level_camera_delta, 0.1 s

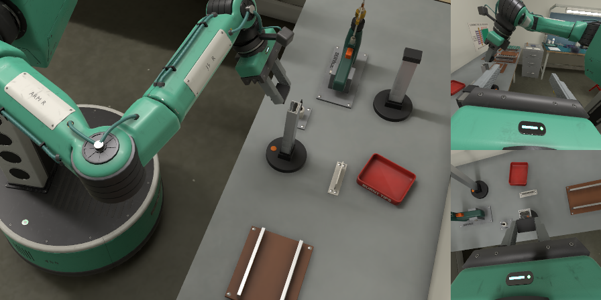R 121 927 770, 50 85 -19, -37 0 -93, 38. L 27 870 1023, -31 7 -95, -94 10 31, 110. Camera 1157, 1 83 56, 100 -1 0

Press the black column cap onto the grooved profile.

R512505496500500500490 L500500500
